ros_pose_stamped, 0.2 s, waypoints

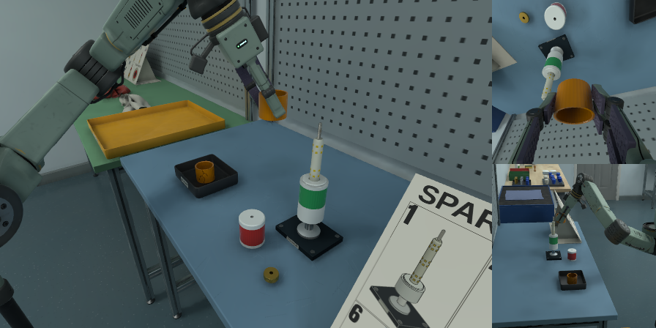R 734 -5 278, 49 -4 -87, 9 100 0, 51. Base. Camera 536 -465 429, 27 83 -49, 95 -32 -2
pose: {position: {x: 0.7342, y: -0.0047, z: 0.2784}, orientation: {x: 0.042, y: 0.966, z: -0.010, w: 0.256}}
gripper: {position: 0.0505}
base: {forward: 0.0000, left: 0.0000, turn_left: 0.000}

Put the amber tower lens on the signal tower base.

pose: {position: {x: 0.7648, y: -0.0427, z: 0.2954}, orientation: {x: 0.084, y: 0.962, z: -0.020, w: 0.259}}
gripper: {position: 0.0468}
base: {forward: -0.0001, left: 0.0000, turn_left: 0.000}
